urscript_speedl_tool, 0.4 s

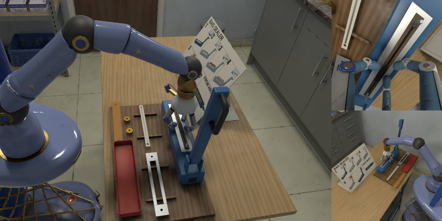R 105 737 713, 0 100 0, 98 0 18, 31, tips 0 -24 132, 21 12 132, -21 12 132. Base. Camera 818, 4 68 73, 100 -7 0

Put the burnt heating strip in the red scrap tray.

speedl(in_tool([0.000, 0.000, 0.000, 0.00, 0.00, 0.00]), a=5)
rq_move(217)
set_thumb([0.000, 0.005, -0.003])
set_index([-0.007, -0.003, -0.003])
set_middle([0.007, -0.003, -0.002])
set_base([0.000, 0.000, 0.000])
